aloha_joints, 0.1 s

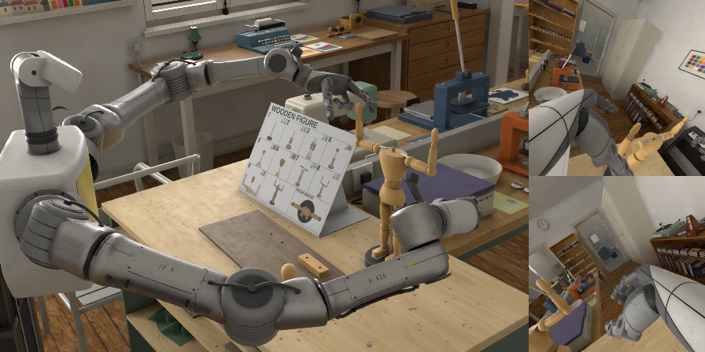R joints 64 44 -43 51 -63 36 -157, 872 -154 281, 14 91 -39, 99 -15 0, 39, tips 14 23 134, 26 78 136, 7 78 135, -11 43 71. L joints 75 73 -61 78 -72 36 -127, 776 247 376, 24 -80 -56, -96 -29 0, 104, tips 9 10 133, 25 -111 135, 7 -112 135, -11 -43 71. Torso joints 683. Base. Camera 328 -1374 939, 12 91 -40, 99 -15 -5
[1.315, 1.272, -1.060, 1.357, -1.250, 0.632, -2.223, 1.00, 0.009, 0.010, 0.133, 0.025, -0.111, 0.135, 0.007, -0.112, 0.135, -0.011, -0.043, 0.071, 1.120, 0.764, -0.758, 0.892, -1.107, 0.632, -2.743, 0.37, 0.014, 0.023, 0.134, 0.026, 0.078, 0.136, 0.007, 0.078, 0.135, -0.011, 0.043, 0.071, 0.683, 0.000, 0.000, 0.000]

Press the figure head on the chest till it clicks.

[1.337, 1.273, -1.057, 1.349, -1.248, 0.655, -2.216, 0.91, 0.010, 0.004, 0.134, 0.025, -0.108, 0.135, 0.007, -0.104, 0.135, -0.011, -0.044, 0.071, 1.120, 0.765, -0.758, 0.893, -1.107, 0.632, -2.743, 0.37, 0.014, 0.023, 0.134, 0.026, 0.079, 0.135, 0.007, 0.078, 0.135, -0.011, 0.044, 0.071, 0.683, 0.000, 0.000, 0.000]
